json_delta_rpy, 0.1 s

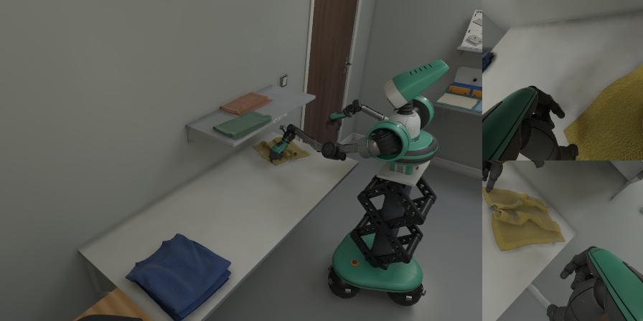R 491 -193 149, 13 2 -99, 96 25 13, 28, tips 15 17 125, 15 76 125, 6 44 74, -10 40 66, -21 39 60. L 668 190 32, 0 -1 -100, -43 -90 1, 28, tips 15 -17 125, 15 -77 126, 6 -44 75, -10 -40 66, -22 -39 60. Base. Camera -336 1728 1170, 55 -65 -53, -77 -63 -2

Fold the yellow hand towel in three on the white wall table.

{"left": {"position": {"x": 0.7, "y": -0.4, "z": -4.1}}}
